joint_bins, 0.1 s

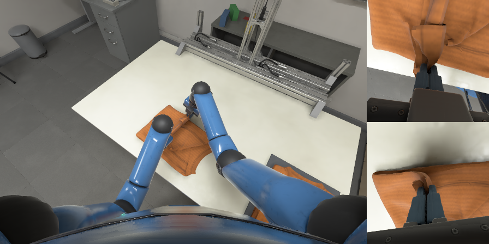R joints -16 28 72 7 -91 -123, 612 -37 111, 13 16 -98, -63 -75 -21, 7. L joints -23 3 108 -12 -108 -21, 445 109 114, 13 16 -98, -63 -75 -20, 5. Torso joints 697. Base. Head 0 58. Camera 98 0 858, 53 0 -85, 0 -100 0

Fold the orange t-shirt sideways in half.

128 128 128 128 128 128 18 129 128 128 128 128 127 17 128 127 127 128 128 128
